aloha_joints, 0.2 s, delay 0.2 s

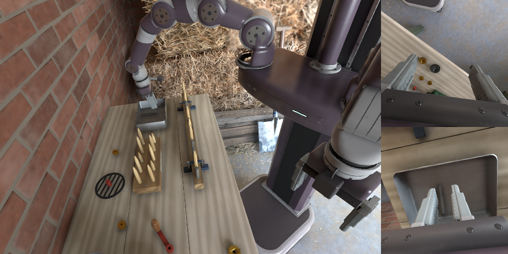R joints 50 66 14 64 -5 45 -19, 343 -553 85, -15 8 -98, 46 89 0, 27. L joints 12 6 22 127 0 24 -12, 322 244 275, 0 0 -100, 0 100 0, 94. Torso joints 806. Base. Camera 624 290 684, -37 -65 -67, -83 56 -9
[0.216, 0.112, 0.381, 2.223, -0.001, 0.425, -0.215, 1.00, 0.879, 1.158, 0.243, 1.114, -0.093, 0.789, -0.327, 0.28, 0.806, 0.000, 0.000, 0.000]

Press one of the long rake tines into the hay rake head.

[0.215, 0.112, 0.381, 2.224, -0.001, 0.425, -0.215, 1.00, 0.730, 0.941, 0.325, 1.313, -0.024, 0.623, -0.237, 0.29, 0.806, 0.000, 0.000, 0.000]
